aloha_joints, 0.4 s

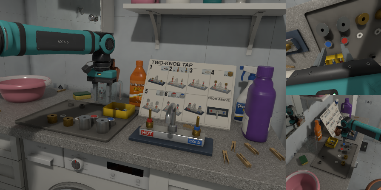R joints 12 2 90 0 88 -17, 667 -125 122, 0 -1 -100, -9 100 -1, 47. Camera -70 -622 381, 89 38 -26, 40 -91 4
[0.202, 0.034, 1.572, -0.007, 1.529, -0.291, 0.42]

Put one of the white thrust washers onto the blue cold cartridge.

[0.006, 0.014, 1.658, 0.001, 1.464, -0.096, 0.42]
